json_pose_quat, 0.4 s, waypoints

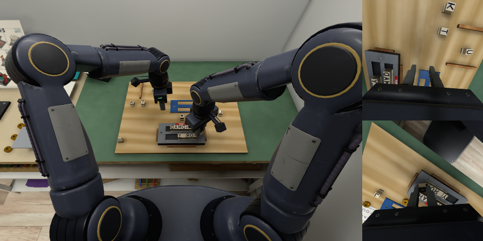R 379 -71 899, 0 -1 -100, -62 79 -1, 17. L 511 79 892, 0 0 -100, 100 7 0, 33. Base. Head 0 58. Camera 42 0 1497, 54 0 -84, 0 -100 0
{"right": {"position": [0.379, -0.071, 0.899], "rotation": [0.001, 0.326, -0.945, 0.004], "gripper": 0.017}, "left": {"position": [0.511, 0.079, 0.892], "rotation": [0.000, 0.683, 0.730, -0.003], "gripper": 0.033}, "base": [0.000, 0.000, 0.000], "head": [0.000, 1.004]}

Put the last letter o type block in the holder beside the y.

{"right": {"position": [0.375, 0.004, 0.898], "rotation": [0.001, 0.620, -0.784, 0.002], "gripper": 0.000}, "left": {"position": [0.601, 0.125, 0.891], "rotation": [0.000, 0.665, 0.747, 0.000]}}
